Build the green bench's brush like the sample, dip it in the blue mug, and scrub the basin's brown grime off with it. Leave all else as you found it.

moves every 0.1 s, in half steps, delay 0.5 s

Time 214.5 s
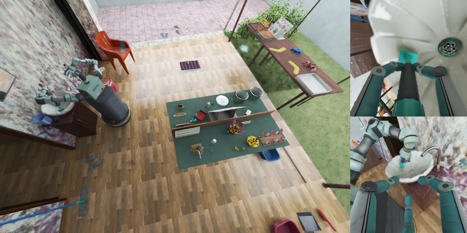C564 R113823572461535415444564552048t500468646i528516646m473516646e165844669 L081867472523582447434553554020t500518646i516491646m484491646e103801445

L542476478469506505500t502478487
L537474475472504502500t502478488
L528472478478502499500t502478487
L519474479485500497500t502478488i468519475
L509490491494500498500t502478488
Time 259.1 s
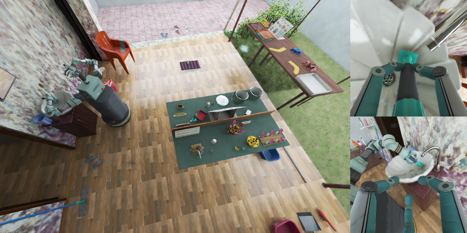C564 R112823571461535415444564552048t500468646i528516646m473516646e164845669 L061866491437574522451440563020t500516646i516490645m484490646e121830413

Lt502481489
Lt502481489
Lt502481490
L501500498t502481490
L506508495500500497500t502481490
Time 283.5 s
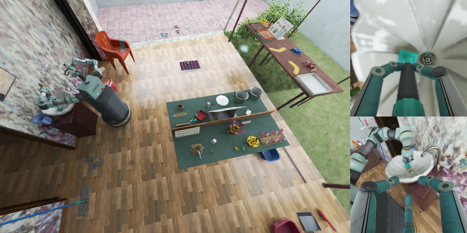C564 R112823572461535415444564552048t500468646i528516646m473516646e165845669 L072869474499592461428526564020t500517646i516490645m484490645e106810435

L496486478463498491500t502481490
L490482466464496485500t502480490i467519474
L486474458469496481500t502481489
L487470456473494483500t502480489
L493468461476496488500t502480489
L500470473482498495500t502480489i468518474
L503490492494500498500t502480489
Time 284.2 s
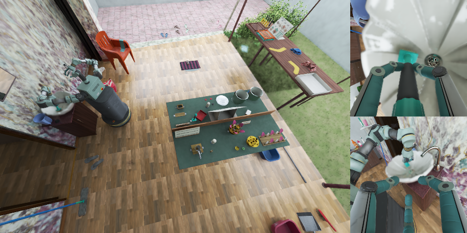C564 R112823572461535415444564552048t500468646i528516646m473516646e165845669 L072868471503584447429539558020t500517646i516490645m484490645e103804443

L503512510508500503500t502480489i467518474
L506528526519504508500t502480489i468518474e489542478
L511528537524504515500t502480489e494546467
L517524539526506518500t502480489
L515516530521504515500t502481489i468518475
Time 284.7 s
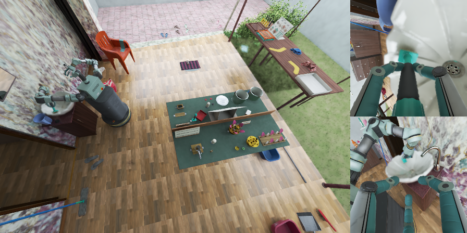C564 R112823572461535415444564552048t500468646i528516646m473516646e165845669 L070862463512573433432555548020t500517646i516490645m484490645e103797449

L505502506505502503500t502481489
L495490482489496492500t502481489
L487478466477494484500t502481489i467519474
L488476465477494484500t502480489m528510483
L493482475485498490500t502480490i468518475
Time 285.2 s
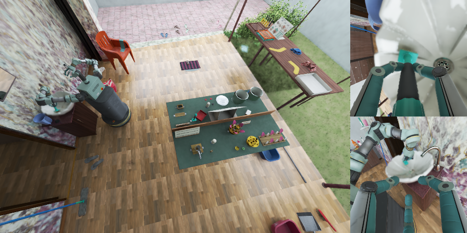C564 R112823571461535415444564552048t500468646i528516646m473516646e165845669 L071867469506581442429544555020t500517646i516490645m484490645e103804444

L498488489493500495500t502481489
Lt502481489
Lt502480489i467518474
Lt502480489
L502496497t502480490i468518475
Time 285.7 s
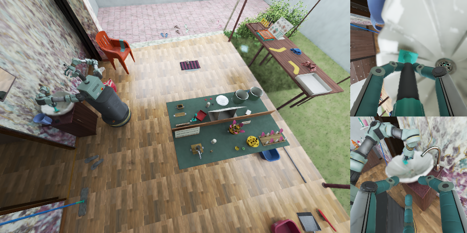C564 R112823572461535415444564552048t500468646i528516646m473516646e165845669 L070865466510577438431551551020t500517646i516490645m484490645e103801446

L503492492497498498500t502481489
L503486485495498497500t502481489
L503482482492498497500t502480489i467518474
L502484484t502480489
L501500496500500500500t502480489i467519473
L501516508508500503500t502480489
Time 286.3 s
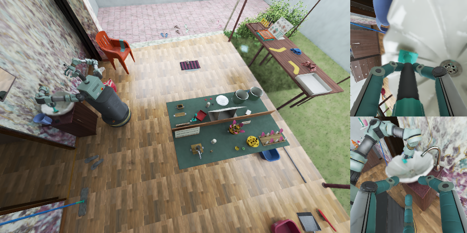C564 R112823572461535415444564552048t500468646i528516646m473516646e165845669 L070864465512575435432553550020t500517646i516490645m484490645e103800448

L505528523517502507500t502480489i468518475
L510528531521502512500t502480489
L516524533523504516500t502481489
L515514528520504514500t502481489
L507504507507502505500t502481489
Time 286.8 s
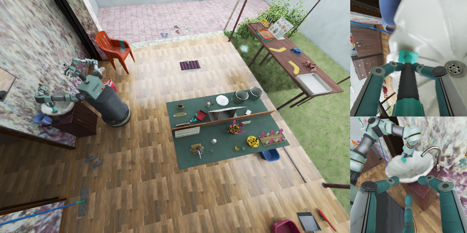C564 R113823572461535415444564552048t500468646i528516646m473516646e165845669 L070861463514573433432556548020t500517646i516490645m484490645e103797449

L496492485492498494500t502481490
L490480469480496486500t502481490
L490474461477494484500t502481490
L495470465478496489500t502481489
L500472473483498496500t502480489i467519473
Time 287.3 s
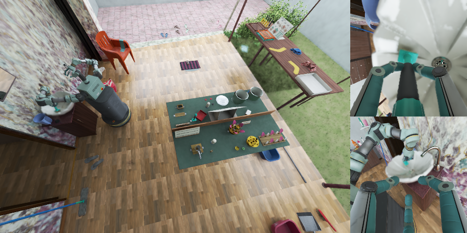C564 R112823572461535415444564552048t500468646i528516646m473516646e164845669 L071867469506583444429543556020t500517645i517490645m485490645e103804443

L501490488496500499500t502480489i467518474
L501512506506500502500t502480490
L505526523517502507500t502480489i468518475
L512530535522504513500t502481489
L517526539528506520500t502481489e499550456
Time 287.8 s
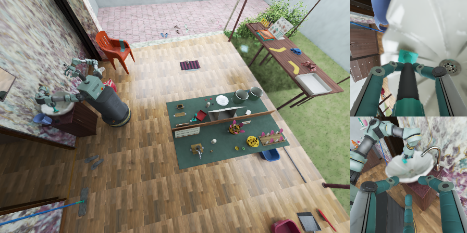C564 R112823572461535415444564552048t500468646i528516646m473516646e165845669 L070863464514575435432555548020t500517646i516490645m484490645e103798448

L518520540532506520500t502481490e505550452
L514514529537504517500t502481490
L507506522540502509500t502481490
L503492517532500503500t502481490
L503482517522498496500t502481489
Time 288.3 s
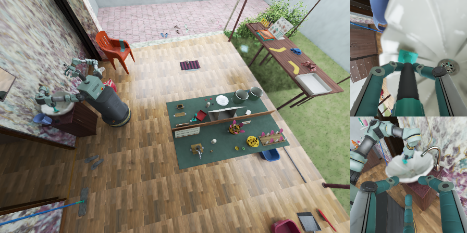C564 R112823572461535415444564552048t500468646i528516646m473516646e165845669 L070865467511579439430549552020t500516646i516490645m484490645e103801446

L512478518519496479500t502481489
L522482518522492462500t502481489
L530494516531490453500t502481489
L530506514533490457500t502481489
L525514506525494468500t502481490
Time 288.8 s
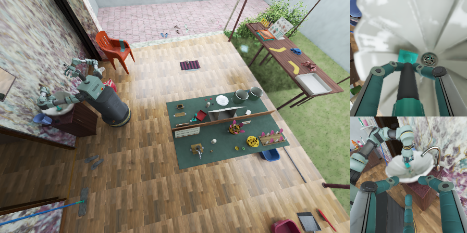C564 R112823571461535415444564552048t500468646i528516646m473516646e165845669 L072869474500593463428526564020t500517646i517490645m485490645e106811434

L520516499510498483500t502481490
L514508498500500493500t502481489
Lt502481489
L503498500t502481489
Lt502481489
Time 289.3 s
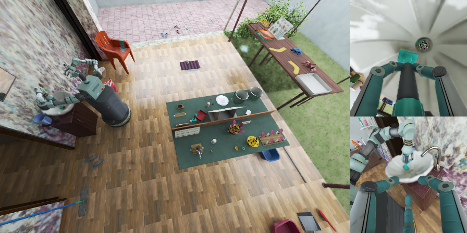C564 R112823572461535415444564552048t500468646i528516646m473516646e165845669 L077867478526595481432532566020t500517646i517490645m485490645e105813434

Lt502481490
Lt502481490
L503496500498500496500t502481490
L507496500492500487500t502481489
L513494499488500479500t502481489
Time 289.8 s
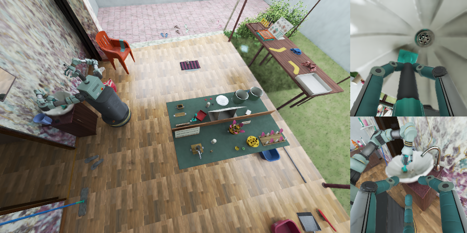C564 R112823571461535415444564552048t500468646i528516646m473516646e165845669 L079869478534593485434535566020t500517646i517490645m485490645e105815433

L520490492488500472500t502481489
L527486482492498473500t502481489
L533484474495498472500t502480489
L535480471497498473500t502480489
L537478472496498475500t502480489m527510483
L536476477495500479500t502480489
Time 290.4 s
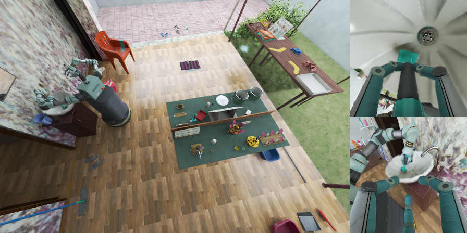C564 R112823571461535415444564552048t500468646i528516646m473516646e165845669 L080869478541589481437543564020t500517646i517490645m485490645e104814435

L532474483494500484500t502480489
L525474488494500488500t502480489
L516482494t502480489
Lt502480489
L504496501t502480489
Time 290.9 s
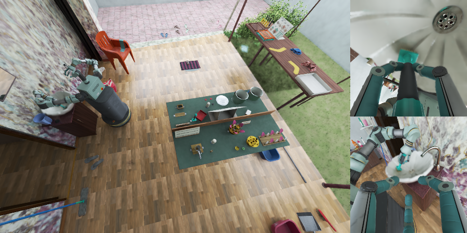C564 R112823571461535415444564552048t500468646i528516646m473516646e165845669 L088864472559578479446558562020t500517646i517490645m485490645e105809437

Lt502480489
Lt502480489
L502500501t502480489
L495510504500502503500t502480489
L487522508503502507500t502480489
L477528515504502515500t502480489
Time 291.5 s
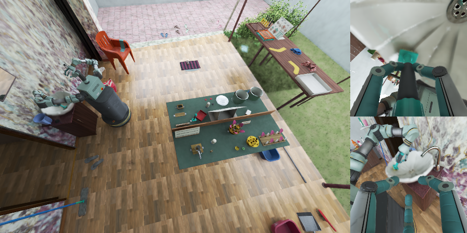C564 R112823571461535415444564552048t500468646i528516646m473516646e165845669 L091861470563574477449562560020t500517646i517490645m485490645e106805437

L471530521503502520500t502480489m527511483
L468526524503502524500t502480489
L467524526502502528500t502481490i468518475
L471520524505502531500t502481490
L481514516506502526500t502481490
L498504503501500508500t502481489
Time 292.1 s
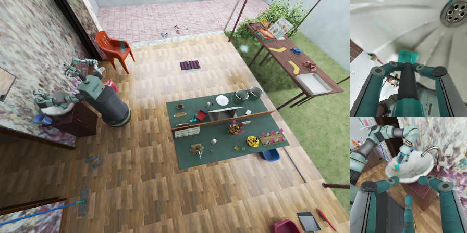C564 R112823572461535415444564552048t500468646i528516646m473516646e165845669 L088864472559578478447558562020t500516645i517490645m485490645e104809438

L513496492497500490500t502481489
L527490480495498477500t502481489
L534484473495498472500t502480489i467517474
L541480470495498472500t502480489i467518474
L544476470494498474500t502480489
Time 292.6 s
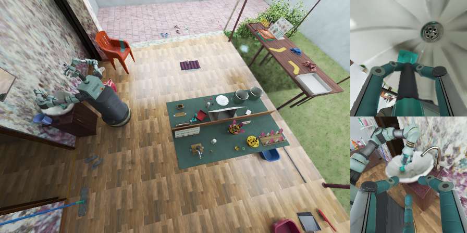C564 R112823572461535415444564552048t500468646i528516646m473516646e165845669 L081869478543588480438545564020t500517646i517490645m485490645e103813437

L540474474493500478500t502480489i467517475
L533474481493500483500t502480489
L521482491t502480489i467517474
Lt502480489
Lt502480489m527510483
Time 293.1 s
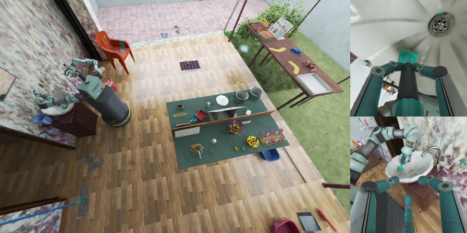C564 R112823572461535415444564552048t500468646i528516646m473516646e165845669 L086865473556580478445556562020t500517646i517491645m485491645e105809437

Lt502480489
Lt502480489
L504502501t502480489
L498510503500500503500t502480489
L489520509503502507500t502480489i468517475e486528502
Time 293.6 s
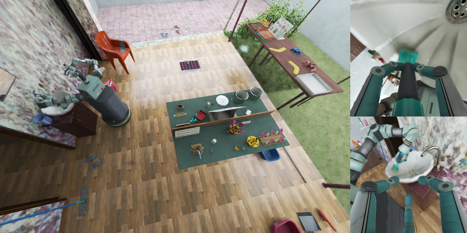C564 R112823572461535415444564552048t500468646i528516646m473516646e165845669 L091861470563574476450562560020t500517646i517491645m485491645e106805437

L478526514504502512500t502480489
L472528519503502517500t502480489
L471524521502502521500t502480489
L476518520501502520500t503483490m528513482
L495508504500500507500t503482490
L515498489500498493500t503482490
L529488476497498483500t503482490
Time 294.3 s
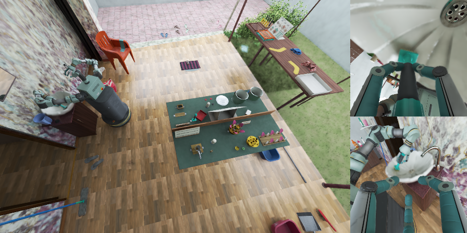C564 R113823572461535415444564552048t500468646i528516646m473516646e165844669 L089864472560577477448559562020t500517646i517490645m485490645e105808437

L538480473497498480500t502481490i467518474m527511483
L539476476494500481500t502481490
L532476483493500485500t502481490
L513492495497502493500t502480489i466518473m527510483
L497510505500502503500t502480489
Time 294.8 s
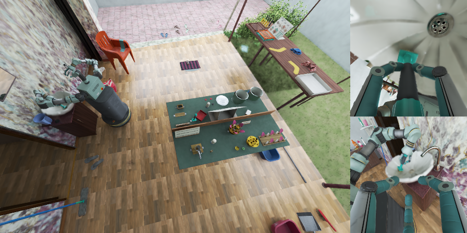C564 R112823572461535415444564552048t500468646i528516646m473516646e165845669 L085866474555581478444555562020t500517645i517490645m485490645e104810437

L482524512503502510500t502480489i467518475
L475528519504500515500t502481489i468518475
L469526523502502521500t502481489
L469522527503502527500t502481490
L470520525504502532500t502481490
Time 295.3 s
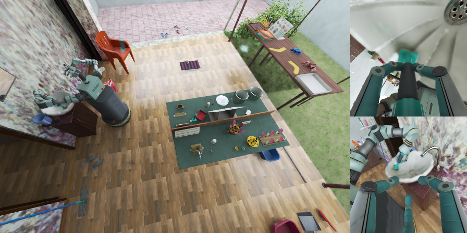C564 R112823572461535415444564552048t500468646i528516646m473516646e165845669 L091862471562575476449561560020t500517646i517490645m485490645e105806437

L475516522507502535500t502481490
L480510515512500535500t502481490
L484504508513500534500t502481490
L484494508515500528500t502481490
L483486510515500520500t503481490
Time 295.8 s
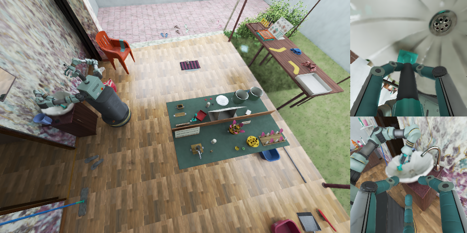C564 R112823572461535415444564552048t500468646i528516646m473516646e165845669 L084866475552582478443553563020t500516645i517490645m485489645e103811438

L487480518525498513500t502481489i467518474
L492484521536496508500t503481490i467518475
L497496522542494510500t502481490
L499508519539494510500t502481490
L504514515526496508500t503481490
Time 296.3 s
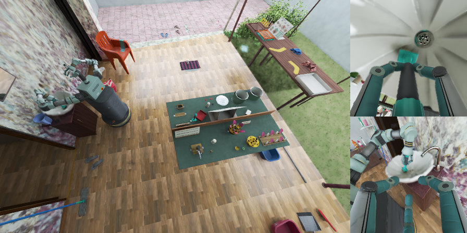C564 R112823571461535415444564552048t500468646i528516646m473516646e165845669 L079869479531594485433533567020t500517646i517490645m485490645e105816433

L508514513514498500500t503481490
L512506511510500492500t503481490
L516498512512500484500t503481490
L517492510516500477500t503481490i467517475
L520492509520500472500t503481490
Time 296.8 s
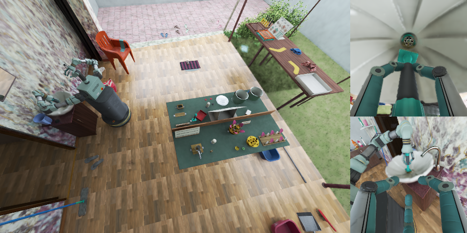C564 R112823571461535415444564552048t500468646i528516646m473516646e165845669 L076868484522597510429509570020t500517646i517490645m485490645e109822425

L521492508520500472500t503481490
L518492505519500477500t503481490
L512484501515500486500t503481490
L500478500514498498500t503481490
L484478513525492520500t503481490
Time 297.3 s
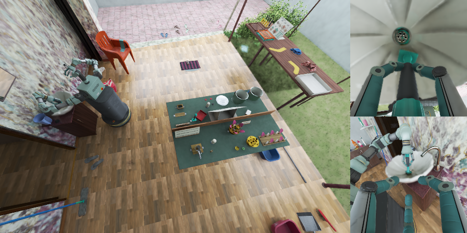C564 R112823571461535415444564552048t500468646i528516646m473516646e165845669 L079869487530593522429506570020t500516646i517490645m485490645e110827424

L472488526535486534500t503481490
L480500532531488529500t503481490
L494508530518494513500t503481490
Lt503481490
Lt503481490
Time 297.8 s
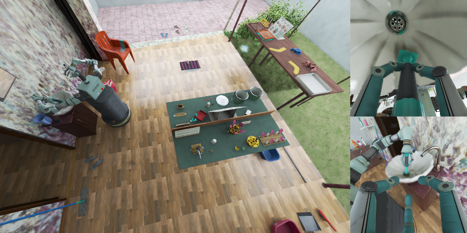C564 R112823571461535415444564552048t500468646i528516646m473516646e165845669 L081867487541585533429507571020t500516646i517490645m485490645e110828423

L503500502t503481490
Lt503481490
Lt503481490
L504498505502500497500t503481490
L504494515509500491500t503481490
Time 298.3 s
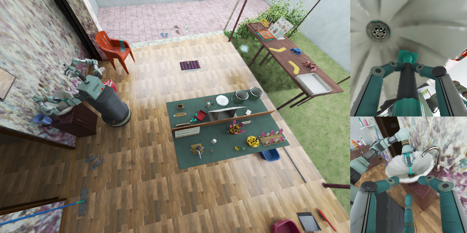C564 R112823571461535415444564552048t500468646i528516646m473516646e165845669 L077867494526583550426484565020t500516645i517489645m485490645e114833419

L506486529515500486500t503481490
L511478540519502484500t503481490
L514474542519502484500t503481490
L518470537516502487500t503481490
L516468529514500490500t503481490i468518475
Lt503481489
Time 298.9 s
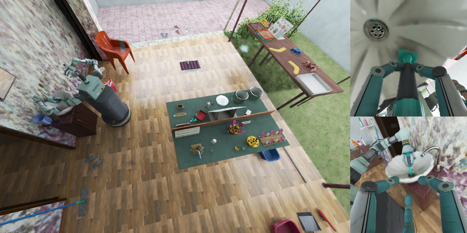C564 R112823571461535415444564552048t500468646i528516646m473516646e165845669 L077866495529580553425484564020t500516646i517489645m485490645e113833419

L509488511t503481490
Lt503481489
Lt503481489
Lt503481490
L504498501500500503500t503481490
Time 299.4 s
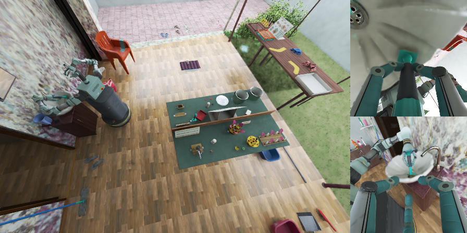C564 R112823571461535415444564552048t500468646i528516646m473516646e165845669 L080860503536571561424484563020t500516646i517490645m485490645e111834422

L506506492499498509500t503481490
L507516480495498514500t503481490
L502524472490498515500t503481489
L495526469486498512500t503481489
L490524473485500511500t502481490
L491516479486500510500t502481489
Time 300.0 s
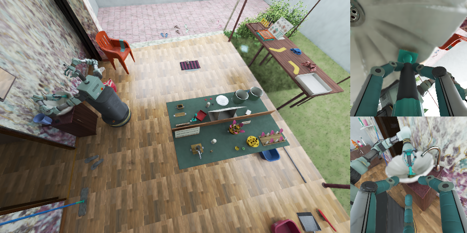C564 R112823571461535415444564552048t500468646i528516646m473516646e165845669 L080860503535571561424483563020t500516646i517490645m485490645e111834421

L499504494495500504500t502481489
L506494512505500496500t502481489
L514482525513500492500t502481490
L517474532514500490500t503481490
L518470530515500493500t503481490
